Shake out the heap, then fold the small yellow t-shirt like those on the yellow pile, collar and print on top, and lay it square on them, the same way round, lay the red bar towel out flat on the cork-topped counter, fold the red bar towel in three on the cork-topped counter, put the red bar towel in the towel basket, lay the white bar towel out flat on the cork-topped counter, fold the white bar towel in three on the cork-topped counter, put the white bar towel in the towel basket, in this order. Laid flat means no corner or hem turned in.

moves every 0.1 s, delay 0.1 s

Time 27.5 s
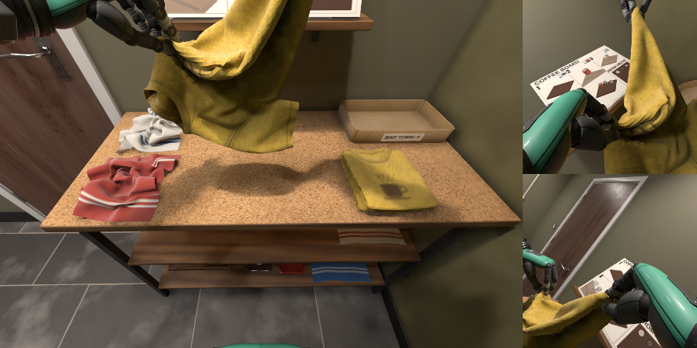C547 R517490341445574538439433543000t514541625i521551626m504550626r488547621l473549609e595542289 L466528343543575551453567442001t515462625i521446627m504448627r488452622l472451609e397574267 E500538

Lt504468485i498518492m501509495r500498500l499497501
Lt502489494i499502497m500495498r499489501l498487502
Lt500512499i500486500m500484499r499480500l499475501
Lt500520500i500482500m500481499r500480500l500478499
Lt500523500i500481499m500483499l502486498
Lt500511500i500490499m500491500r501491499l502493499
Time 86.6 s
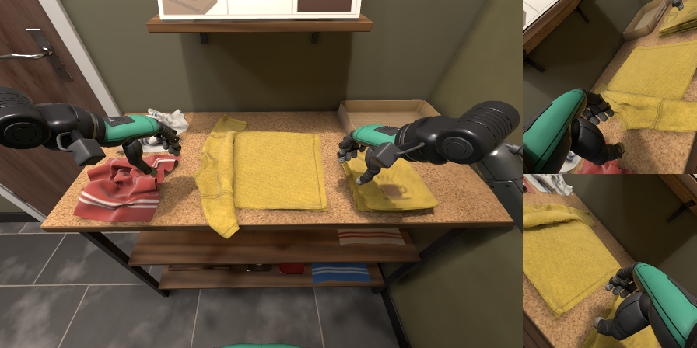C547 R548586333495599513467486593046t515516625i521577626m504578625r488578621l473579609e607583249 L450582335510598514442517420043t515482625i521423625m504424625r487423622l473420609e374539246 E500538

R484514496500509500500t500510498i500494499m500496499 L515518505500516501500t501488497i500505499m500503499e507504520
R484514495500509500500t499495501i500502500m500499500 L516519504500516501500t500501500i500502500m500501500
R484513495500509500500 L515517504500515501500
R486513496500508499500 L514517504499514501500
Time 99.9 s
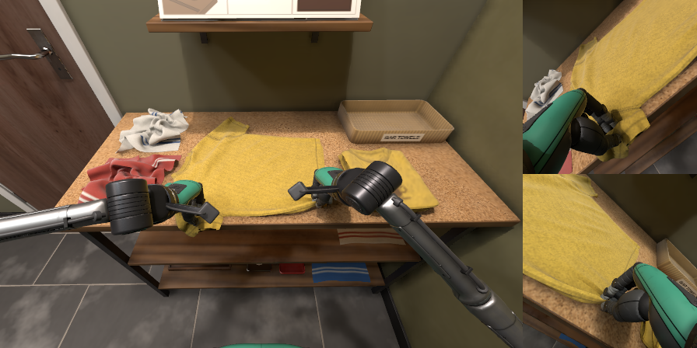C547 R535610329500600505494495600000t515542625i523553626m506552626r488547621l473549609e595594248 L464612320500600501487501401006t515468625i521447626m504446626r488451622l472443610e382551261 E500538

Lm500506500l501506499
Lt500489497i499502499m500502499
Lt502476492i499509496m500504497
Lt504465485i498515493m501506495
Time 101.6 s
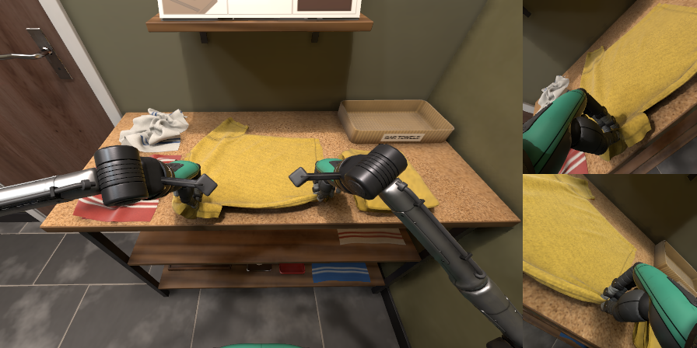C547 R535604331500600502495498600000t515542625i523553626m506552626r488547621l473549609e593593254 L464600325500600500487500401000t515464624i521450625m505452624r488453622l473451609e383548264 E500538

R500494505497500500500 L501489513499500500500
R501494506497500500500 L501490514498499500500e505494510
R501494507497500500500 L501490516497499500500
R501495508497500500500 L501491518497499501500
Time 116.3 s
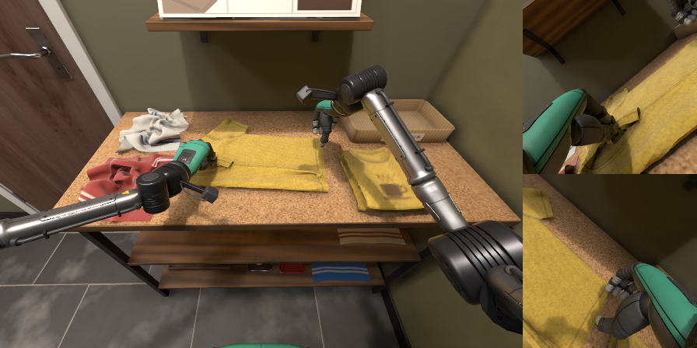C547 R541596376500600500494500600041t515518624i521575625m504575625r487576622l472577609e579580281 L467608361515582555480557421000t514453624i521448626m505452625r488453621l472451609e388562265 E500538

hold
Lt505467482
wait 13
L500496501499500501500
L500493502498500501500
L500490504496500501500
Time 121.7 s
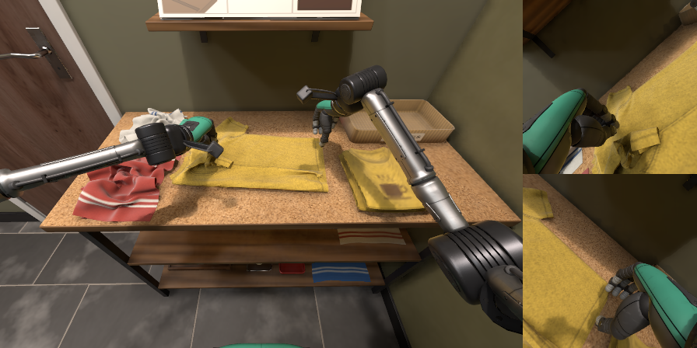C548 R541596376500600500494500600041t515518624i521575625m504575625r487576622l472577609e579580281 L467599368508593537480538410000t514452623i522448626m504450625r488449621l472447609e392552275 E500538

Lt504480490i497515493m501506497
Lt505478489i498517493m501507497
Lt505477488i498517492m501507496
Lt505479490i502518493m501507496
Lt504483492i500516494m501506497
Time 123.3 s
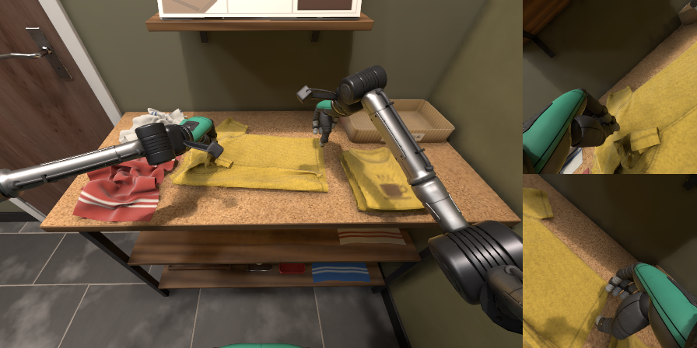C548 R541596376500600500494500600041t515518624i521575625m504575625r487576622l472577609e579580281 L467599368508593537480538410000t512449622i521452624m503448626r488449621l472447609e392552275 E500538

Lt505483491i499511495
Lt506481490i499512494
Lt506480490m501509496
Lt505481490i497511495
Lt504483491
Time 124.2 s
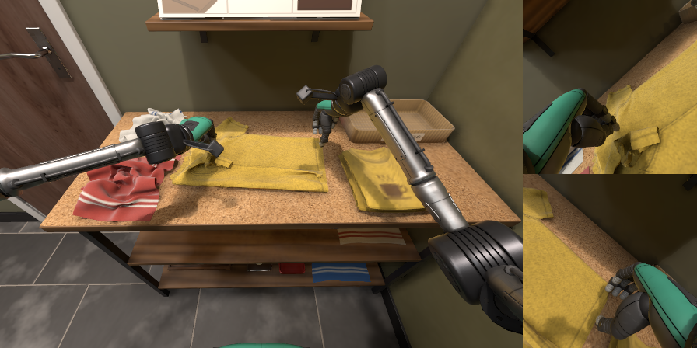C548 R541596376500600500494500600041t515518624i521575625m504575625r487576622l472577609e579580281 L466600367507594534480535408000t513448621i522451624m504447626r487445622l472444609e392552275 E500538

L497502489494497501500i500483502m500485500r500489500l500485500
L496503490494497501500t503526504i500486501r500492499l501491500
L497504491495498501500i499493500m500494500r500495499l501496500e499494500
L498505493496499501500
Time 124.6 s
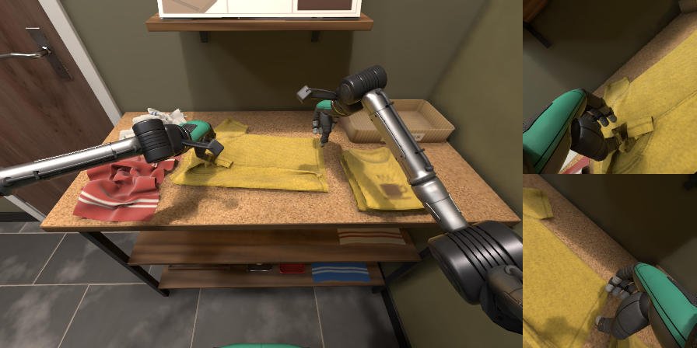C547 R541596376500600500494500600041t515518624i521575625m504575625r487576622l472577609e579580281 L465601363505596527483528405024t515473624i522435625m504432626r487433622l472429609e391551274 E500538

L499505495496499501500
L499508497i500499500
L500508498498500500500
L500510498498500500500
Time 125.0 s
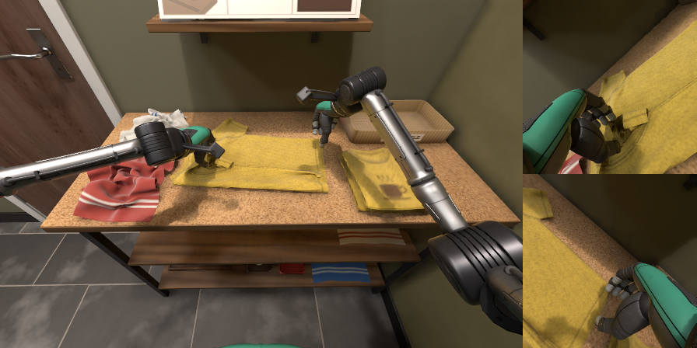C547 R541597376500600500494500600041t515518624i521575625m504575625r487576622l472577609e579580281 L464605361504597522484523404030t515475624i521431626m504431626r487431621l472429609e391551275 E500538

L500511498498500500500
L499510499
L499508500
L500505500
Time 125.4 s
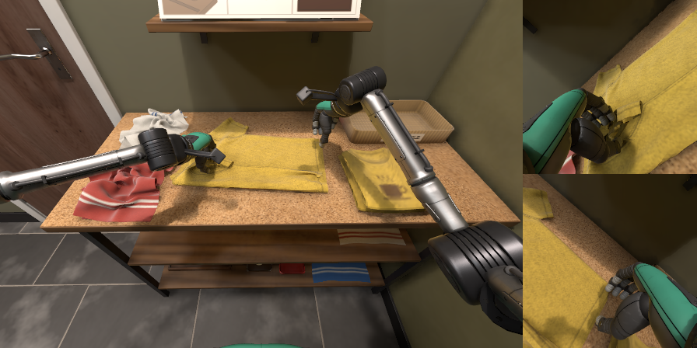C547 R541596376500600500494500600041t515518624i521575625m504575625r487576622l472577609e579580281 L464609361504598520484521403030t515475624i521431626m504431626r487431621l472429609e392552275 E500538

hold
hold
Li500503500m500502500r500501500l500502500
L500499499t500496501i500506500m500506500r500505500l500505500
Li500506500
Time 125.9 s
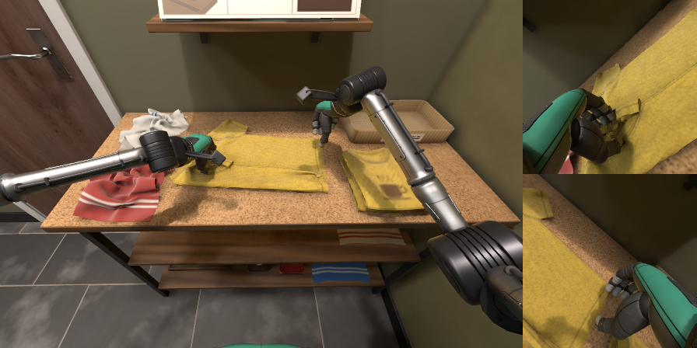C547 R541596376500600500494500600041t515518624i521575625m504575625r487576622l472577609e579580281 L464610361504598520484521403029t515475624i521432626m504431626r487431621l472429609e392553275 E500538

L500500499i500507499m500506499r500505500l500505500
Lt500495500i500507500m500506500r500505500l500506500
L500501499t499494500m500505500r500505500l500506500
L499501498t500494500i500505500m500505500r500505500l500506500
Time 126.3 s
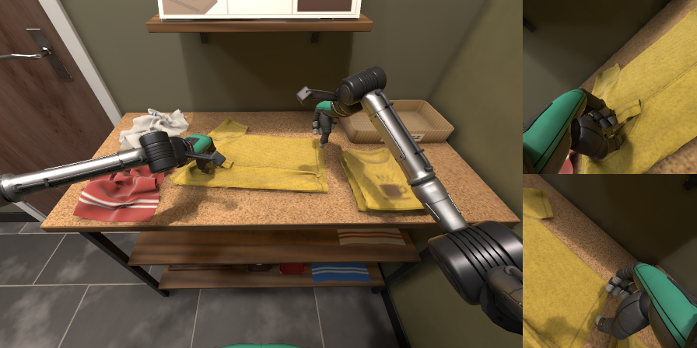C547 R541596376500600500494500600041t515518624i521575625m504575625r487576622l472577609e579580281 L464610360504598521484521404017t515471625i521440625m504439625r487437621l472436609e392553275 E500538

Lt500494500i500507500m500506500r500505500l500506500
Lt500494500m500506500r500505500l500506500
L500500499t500494500i500507499m501506500r500505500l501506500
Lt500493499i500507498m501507499r500505500l501506500
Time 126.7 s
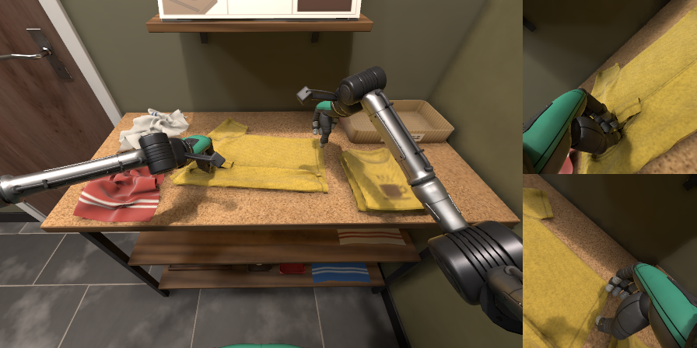C547 R541596376500600500494500600041t515518624i521575625m504575625r487576622l472577609e579580281 L464610360504598521484521404002t515463625i521448626m503446626r487444622l472444610e392553274 E500538

Lt500492499m500507499r500505500l500506500
Lr500505500
Lt500493499r500505500
Lt501493498i499504498
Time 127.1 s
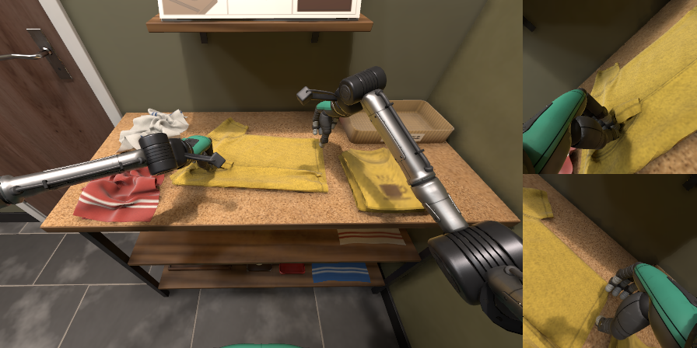C547 R541596376500600500494500600041t515518624i521575625m504575625r487576622l472577609e579580281 L464610360504598521484521404000t514460625i522451625m504452625r487450622l472451610e392553274 E500538

Lt502481492i498511495m501505497
Lt504470485i497517492m501508495
Lt505466482i497520490m501509495
hold
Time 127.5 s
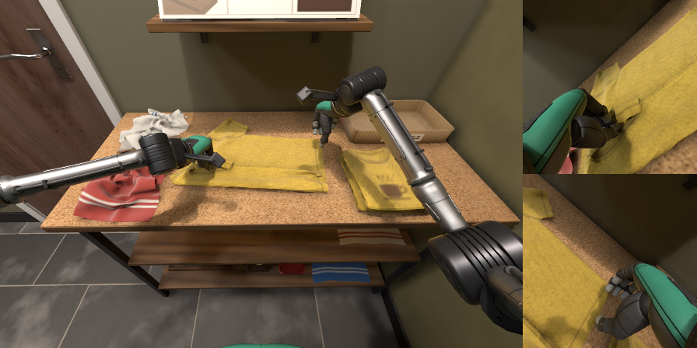C547 R541596376500600500494500600041t515518624i521575625m504575625r487576622l472577609e579580281 L464610360504598521484521403000t514454623i522450625m503453625r487453622l472451610e392553274 E500538

hold
Lt506472484
L500499500
L500496500
L500492501
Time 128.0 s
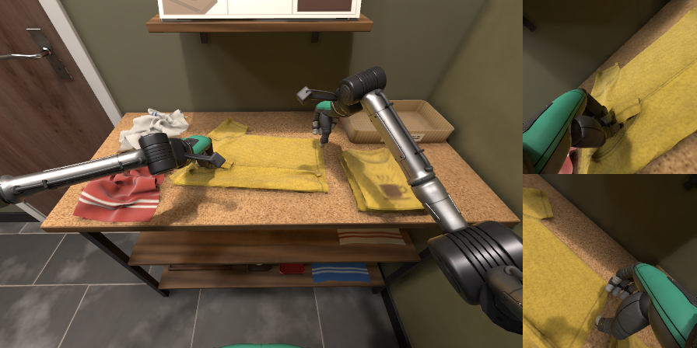C547 R541596376500600500494500600041t515518624i521575625m504575625r487576622l472577609e579580281 L464610360504598520484521403000t513452623i522451625m502453625r487453622l472451610e392553274 E500538

L500488503
L500486505
L500487507
L501488510499501500500
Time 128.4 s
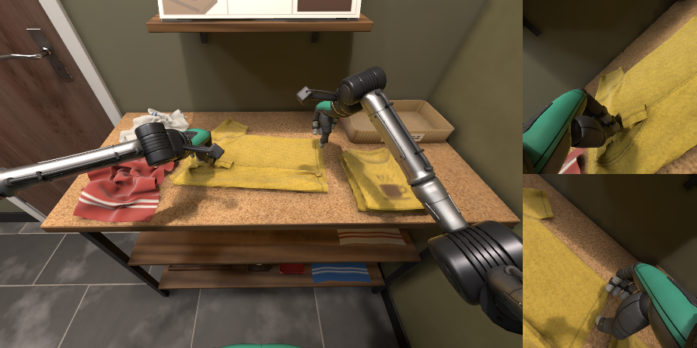C547 R541596376500600500494500600041t515518624i521575625m504575625r487576622l472577609e579580281 L464604362504598520484521403000t513452623i522451625m502453625r487453622l472451610e392551275 E500538

L502489515499503501500
L504490521499506501500t502505502i499499500m502497500r500496500l500497500
L505490527499508500500l501496500e513491516
L506490532498509500500t502501500i499502499r500497500
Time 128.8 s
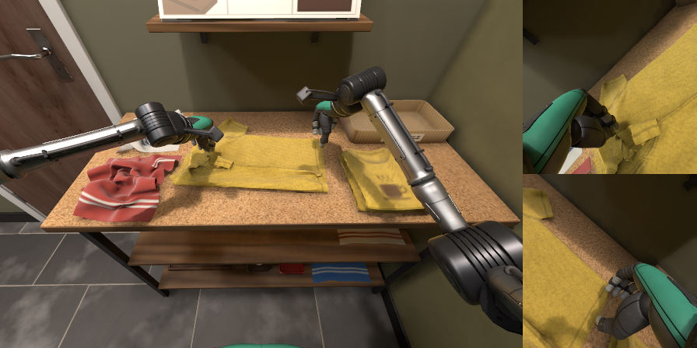C547 R541596376500600500494500600041t515518624i521575625m504575625r487576622l472577609e579580281 L466600371504598518476518405000t514455624i521448626m504451625r487450622l472449610e396548280 E500538

L507491537497510501500t503484493i499512495m501503498
L507492538498511501500t504477489i499515493m501506497
L506493532499509501500t504474487i498517492m500507496
L504495522499506500500t504475487m500507496
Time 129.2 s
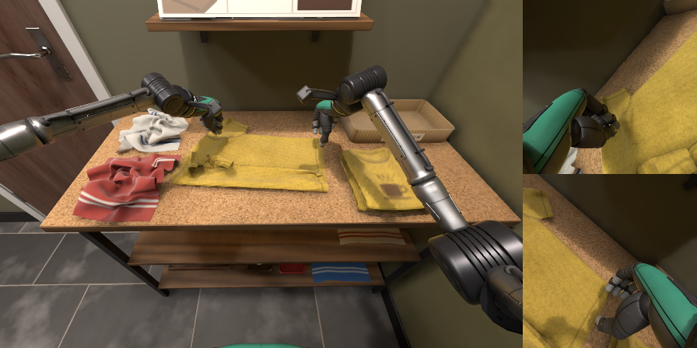C548 R541596376500600500494500600041t515518624i521575625m504575625r487576622l472577609e579580281 L469597385505599513462514409000t514451622i524450625m504450625r487449622l473447610e407545289 E500538

L502498510500503500500t504478488i496515493
Lt504482491i496513494m501506497
Lt505481491i498514494
L499500499500500500500t506480490i501517493
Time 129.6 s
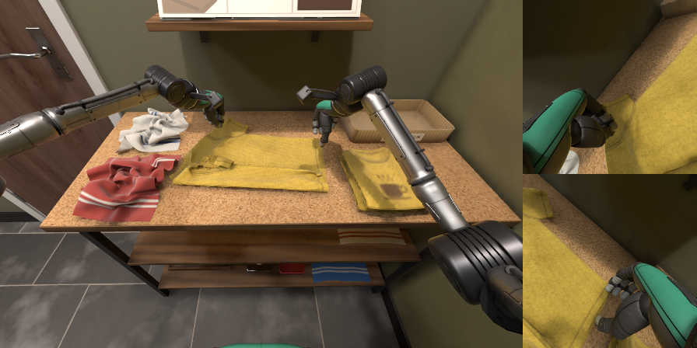C547 R541596376500600500494500600041t515518624i521575625m504575625r487576622l472577609e579580281 L469596388506599513459514410000t512451622i519447626m503450625r487449622l473447610e409546290 E500538

Lt505482491i500516494
Lt505485493i499514494m502505497
Lt504487494i499512495m502505498
hold
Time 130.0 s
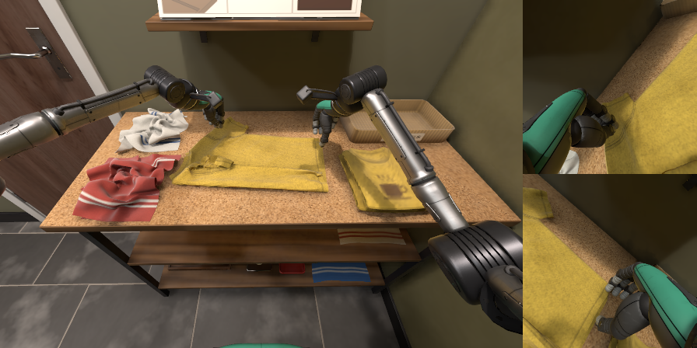C548 R541596376500600500494500600041t515518624i521575625m504575625r487576622l472577609e579580281 L469596388506599512459514410000t513451622i521448626m504450625r487449622l473447610e409546290 E500538

Lt504483492i499515494m501506497
Lt504483492i499515494
Lt504484492i498514494
Lt503486493i496511495m500505497
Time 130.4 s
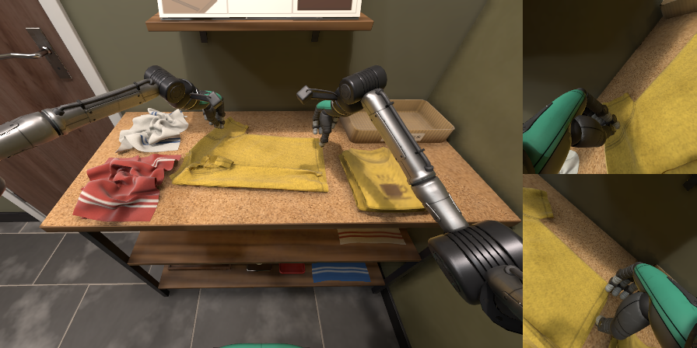C547 R541596376500600500494500600041t515518624i521575625m504575625r487576622l472577609e579580281 L469596388506599512459514410000t514450622i524450626m505450625r487449622l473447610e409546290 E500538

hold
Lt504483492i497514494m500506497
Lt505480490i498516493m501507496
Lt505481490
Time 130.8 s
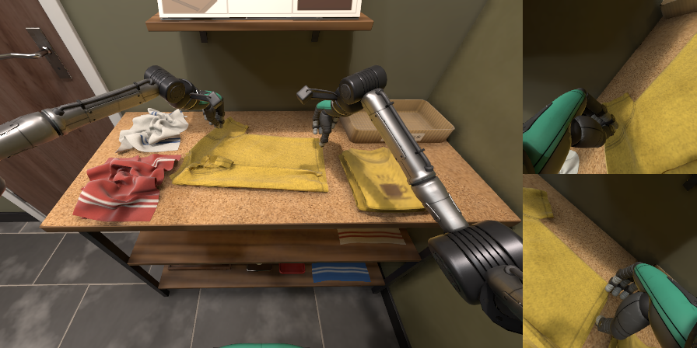C547 R541596376500600500494500600041t515518624i521575625m504575625r487576622l472577609e579580281 L469596388506599512459514410000t513451622i519447626m504450625r487449622l473447610e409546290 E500538

Lt505482491
Lt506480490
Lt506479489i502519492m500508496
hold
Lt504480490
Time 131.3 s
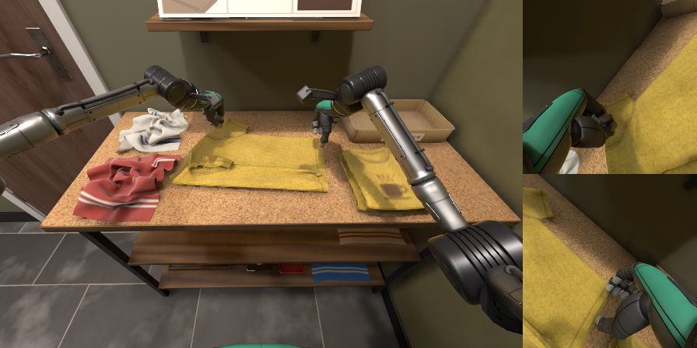C547 R541596376500600500494500600041t515518624i521575625m504575625r487576622l472577609e579580281 L469596388506599512459514410000t514449622i524450625m504450625r487449622l473447610e409546290 E500538

Lt503485492i495509496m501507497
Li495507497
Lt502489495i495506497m501504498
Lt502492496m501503498
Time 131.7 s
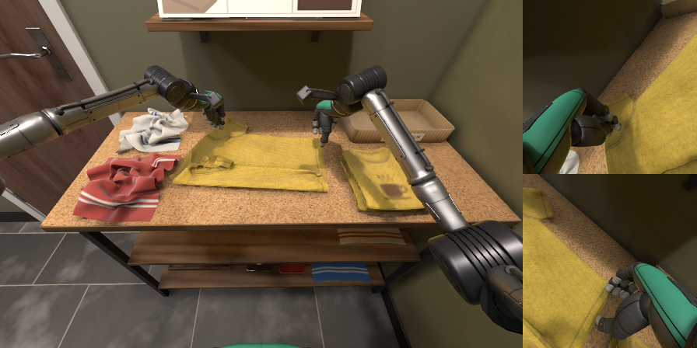C547 R541596376500600500494500600041t515518624i521575625m504575625r487576622l472577609e579580281 L469596388506599512459514410000t514444619i523452625m504452624r487449622l473447610e409546290 E500538

Lt503493497
Lt503492496
Lt504490494i498511495m501505497
hold
Lt504489494i498512495
Lt504486492i498513494m501506497
Lt504487493
Lt504489494i498512494m501505497
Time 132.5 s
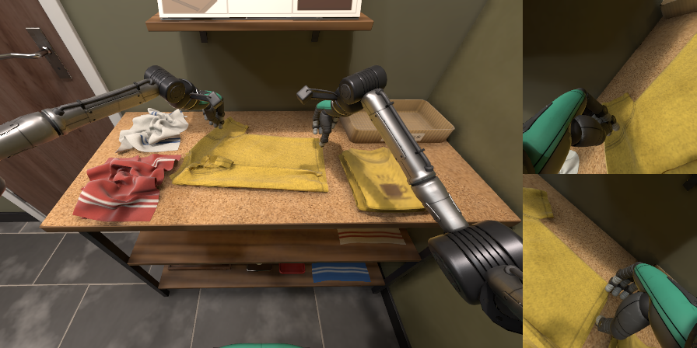C547 R541596376500600500494500600041t515518624i521575625m504575625r487576622l472577609e579580281 L469596388506599512459514410000t513443619i520452625m504451624r487449622l473447610e409546290 E500538

hold
Lt504488493i499512494
Lt504485491i497513494m501506497
Lt504484490i497514493m501507496
hold
Lt503485491i496512494
Lt504483490i497514493
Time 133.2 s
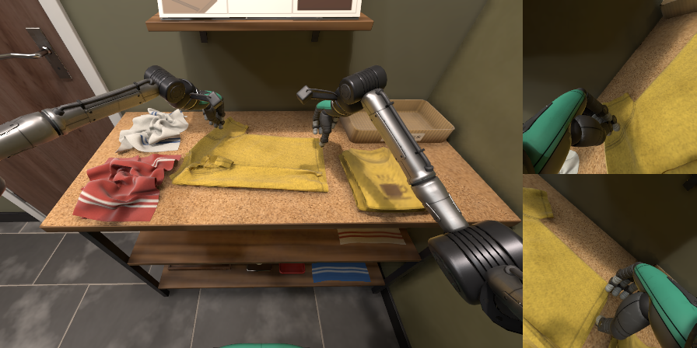C547 R541596376500600500494500600041t515518624i521575625m504575625r487576622l472577609e579580281 L469596388506599512459514410000t515443619i522453624m505452624r487449622l473447610e409546290 E500538

B502500500
Lt504484490 B507500500
Lt504485491i497513494 B515500500
B522500501
L500502503i497513494m500506497 B527500502
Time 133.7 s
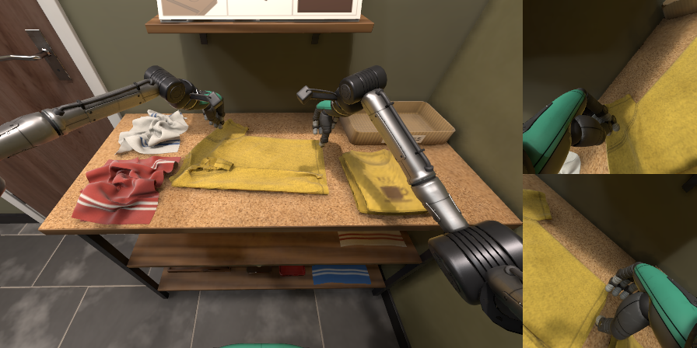C547 R541596376500600501494499600041t515518624i521575625m504575625r487576622l472577609e579580282 L469596388506599513459514410000t515443619i522453624m505452624r487449622l473447610e409546291 E500538

Lt503487492i495511494 B529499502
Lt503487493i496511494 B527499501
Lt503489494i497510495 B523500501
Lt503487492i495508496 B517500501
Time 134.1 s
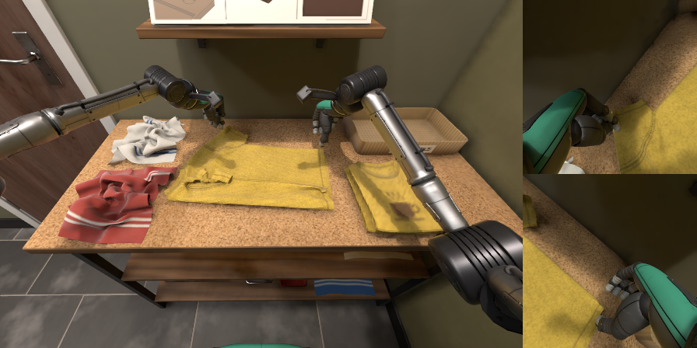C548 R541597376500600500494500600041t515518624i521575625m504575625r487576622l472577609e579580282 L469597388506599512459513410000t515442618i524456623m504452624r487449622l473447610e409545291 E500538

Lt503488492 B510500501
Lt503488493i497510495
Lt506486492i500513494
Lt506484491i500512494m502507496
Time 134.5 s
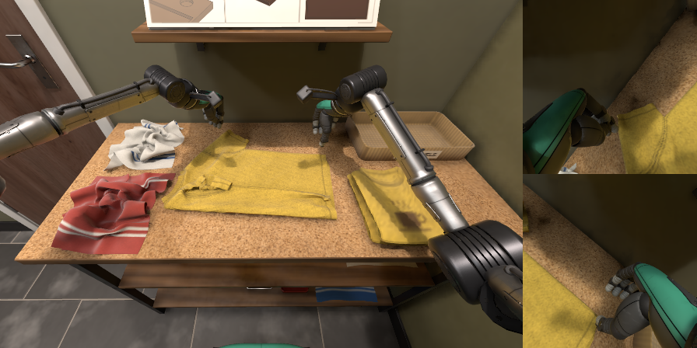C548 R541596376500600500494500600041t515518624i521575625m504575625r487576622l472577609e579580281 L469596388506599512459513410000t512442618i519455623m503451624r487449622l473447610e409545290 E500538

hold
hold
Lt505486491i498512494
Lt504486492i498511495
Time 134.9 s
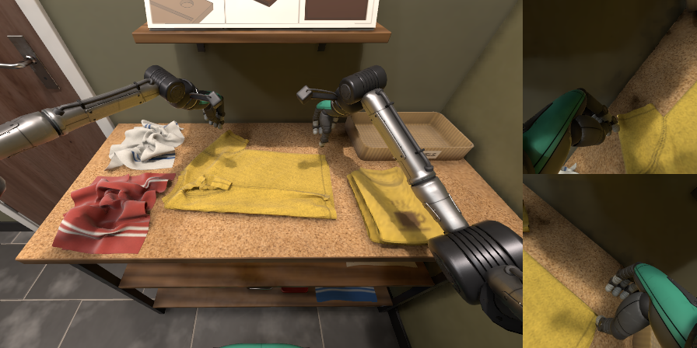C548 R541596376500600500494500600041t515518624i521575625m504575625r487576622l472577609e579580281 L469596388506599512459514410000t514441618i522454623m504452624r487449622l473447610e409546290 E500538

hold
Lt505487492i499512494
hold
Lt506486492i500512494
Rt500501500r500499500 Lt506485491i499513494
